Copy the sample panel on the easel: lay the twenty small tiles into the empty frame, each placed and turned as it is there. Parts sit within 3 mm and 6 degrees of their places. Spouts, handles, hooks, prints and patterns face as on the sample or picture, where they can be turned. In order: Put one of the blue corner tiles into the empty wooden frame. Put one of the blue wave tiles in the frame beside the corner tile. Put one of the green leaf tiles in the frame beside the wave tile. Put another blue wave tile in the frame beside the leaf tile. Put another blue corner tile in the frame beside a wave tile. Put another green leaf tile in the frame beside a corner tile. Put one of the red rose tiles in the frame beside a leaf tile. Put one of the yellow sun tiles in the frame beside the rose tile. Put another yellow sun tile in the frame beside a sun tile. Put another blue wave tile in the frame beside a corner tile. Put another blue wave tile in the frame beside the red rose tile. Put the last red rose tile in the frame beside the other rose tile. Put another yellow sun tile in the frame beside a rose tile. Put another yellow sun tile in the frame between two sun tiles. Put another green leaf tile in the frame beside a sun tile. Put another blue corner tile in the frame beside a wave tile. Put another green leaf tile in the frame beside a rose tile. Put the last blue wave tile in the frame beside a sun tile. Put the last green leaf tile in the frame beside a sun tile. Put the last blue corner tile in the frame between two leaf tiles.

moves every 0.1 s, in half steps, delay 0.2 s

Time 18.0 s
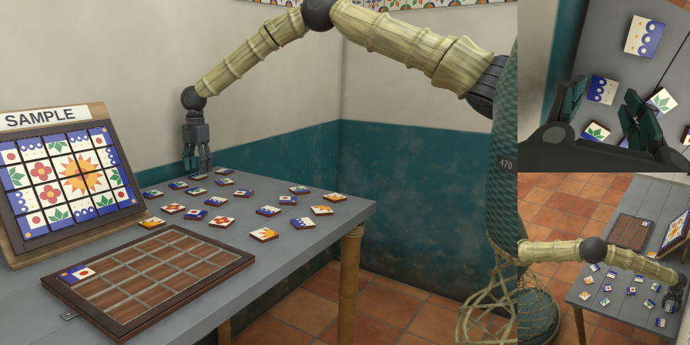C516 R445589582500600500582500443065e545468557

hold
hold
R501506498
R501514498500498500500
R501518498
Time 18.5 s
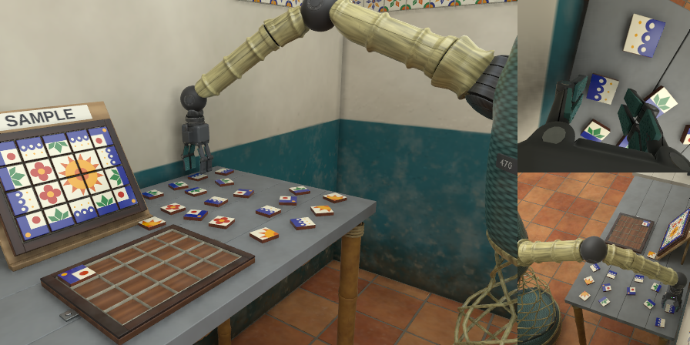C516 R445589581500600500582500443065e544468557

R499518498
R499514498
R502508499
R502504499
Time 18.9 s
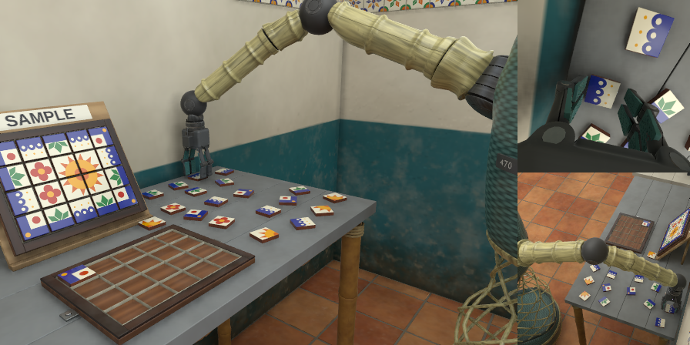C516 R445594581500600500582500443065e543470557

hold
hold
R501500498500500500478
hold
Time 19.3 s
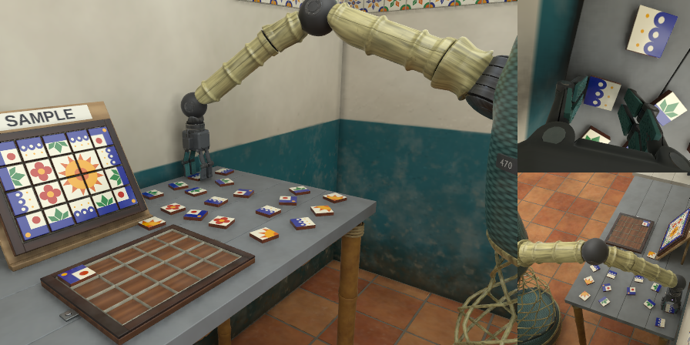C516 R445594581500600500582500443065e543471557

hold
R500498500
hold
R499498498500500500492
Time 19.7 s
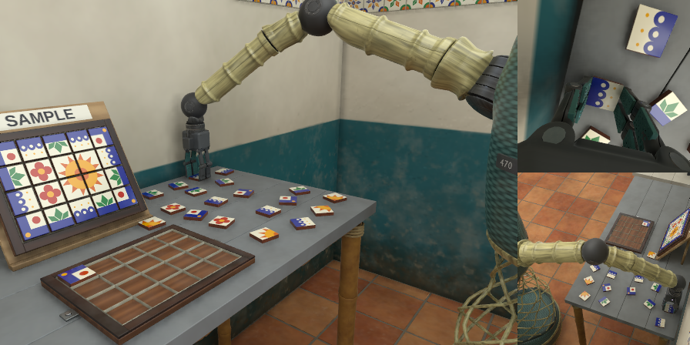C516 R445594581500600500582500443049e543471557

R501498498
hold
hold
R500488500
R501476496
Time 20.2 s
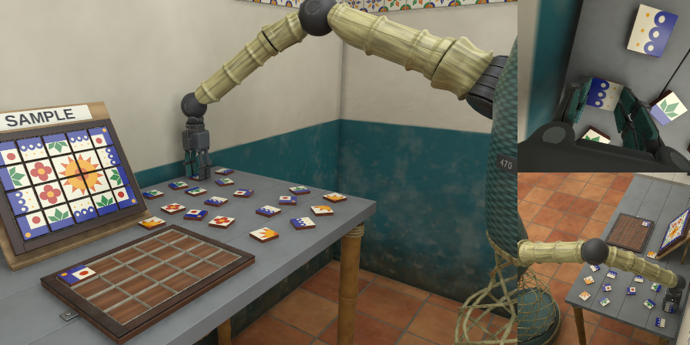C516 R445595581500600500582500443049e543471557

R501462483
R503452466
R501448433
R503456397500502500500
